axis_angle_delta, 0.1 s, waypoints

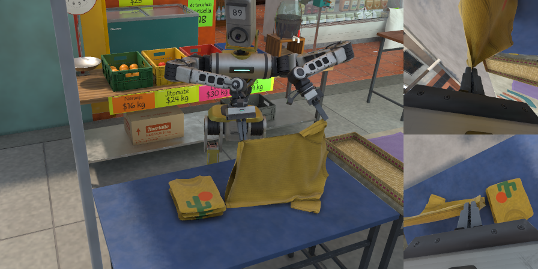R 557 -31 316, 47 11 -88, 19 -98 -2, 3. L 483 310 373, 50 54 -68, -87 25 -43, 3. Base. Camera 1948 -224 1091, -88 2 -48, 1 100 2

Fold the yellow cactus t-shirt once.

right position: -2.0 0.0 -2.0; rotation: 0.14 -0.93 0.32 0.6; gripper: 0.0
left position: -2.0 0.0 -2.0; rotation: 0.08 -1.00 0.05 0.6
base: 0.0 0.0 0.0
